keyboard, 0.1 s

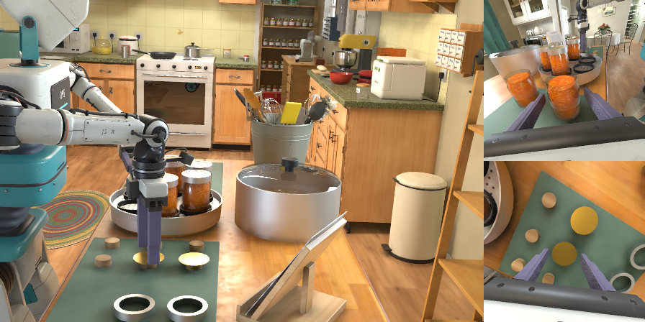R -177 514 1151, -1 100 0, 38 0 -93, 81. L -251 507 1691, 41 34 -84, -90 0 -44, 98. Camera 561, 1 26 97, 100 -5 0

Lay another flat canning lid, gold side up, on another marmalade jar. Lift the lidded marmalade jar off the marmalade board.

R> d1 f3 L> d3 f3 s6
